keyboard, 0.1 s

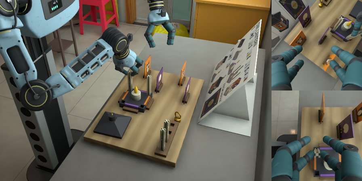R -39 655 960, 20 86 47, 93 -1 -37, 25, tips 19 -20 131, 19 21 131, -19 13 131, -19 -12 131. L 88 600 1069, 12 87 -48, -97 0 -24, 60, tips 19 38 131, 19 -38 131, -19 -38 131, -19 38 131. Base. Camera 798, -2 62 78, 100 3 0

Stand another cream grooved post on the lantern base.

R> middle 0 13 3 ring 0 -12 3
